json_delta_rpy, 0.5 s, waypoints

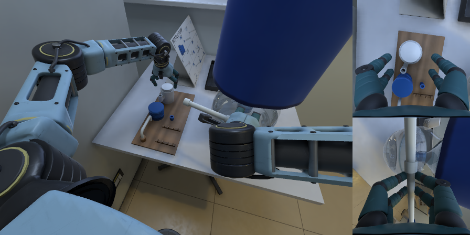R 448 58 972, 81 3 -59, 59 3 81, 8, tips 18 -13 129, 19 11 130, -19 11 130, -19 -13 130. L 612 454 855, 32 16 -93, 42 -91 0, 78, tips 19 48 131, 19 -47 131, -19 -47 131, -19 47 131. Base. Head 35 48. Camera 118 47 1312, 55 38 -74, 57 -82 0

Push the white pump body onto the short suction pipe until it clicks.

{"right": {"position": {"x": 0.1, "y": 0.3, "z": 0.1}, "rotation": {"roll": 0.1, "pitch": 0.0, "yaw": 0.1}, "grip": 0.00, "thumb": {"thumb_x": 0.0, "thumb_y": 29.0, "thumb_z": -18.4}, "index": {"index_x": 0.0, "index_y": -40.8, "index_z": -33.7}, "middle": {"middle_x": 0.0, "middle_y": -41.1, "middle_z": -34.1}, "ring": {"ring_x": 0.0, "ring_y": 42.9, "ring_z": -35.0}}, "left": {"position": {"x": 27.1, "y": 14.1, "z": -73.0}, "rotation": {"roll": 0.2, "pitch": -0.4, "yaw": 1.3}, "index": {"index_x": 0.0, "index_y": -0.6, "index_z": -0.6}, "middle": {"middle_x": 0.0, "middle_y": -0.2, "middle_z": -0.2}, "ring": {"ring_x": 0.0, "ring_y": 0.4, "ring_z": -0.4}}}
